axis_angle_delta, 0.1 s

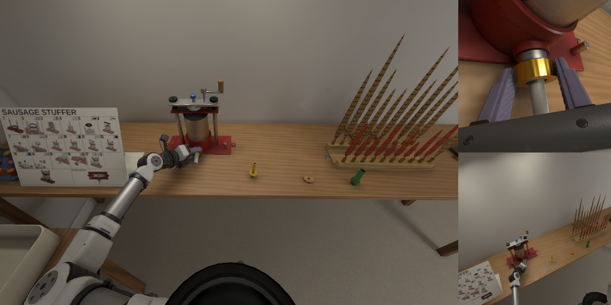R 829 157 39, 71 -52 -47, -1 -67 74, 45. Base. Camera 252 1 615, 71 1 -70, 1 -100 0

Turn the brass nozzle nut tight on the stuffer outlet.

position: 0.0 -0.4 0.0; rotation: 1.00 0.01 0.00 15.0; gripper: 3.5
base: 0.0 0.0 0.0
